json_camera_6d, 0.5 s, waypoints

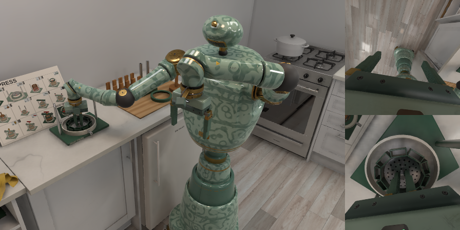R -497 42 1555, -2 85 52, 96 -14 26, 15. L 54 40 926, -2 85 52, -79 -33 51, 110. Base. Camera 894, 2 -85 -52
{"right": {"position": [-0.497, 0.042, 1.555], "rotation": [-0.290, -0.502, 0.815, 0.957, -0.136, 0.256], "gripper": 0.015}, "left": {"position": [0.054, 0.040, 0.926], "rotation": [-0.607, 0.405, -0.684, -0.795, -0.329, 0.510], "gripper": 0.110}, "base": [0.000, 0.000, 0.000]}

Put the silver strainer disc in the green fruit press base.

{"right": {"position": [-0.498, 0.030, 1.548], "rotation": [-0.290, -0.502, 0.815, 0.957, -0.137, 0.256], "gripper": 0.036}, "left": {"position": [0.053, 0.040, 0.926], "rotation": [-0.607, 0.405, -0.684, -0.795, -0.328, 0.510], "gripper": 0.110}, "base": [0.000, 0.000, 0.000]}
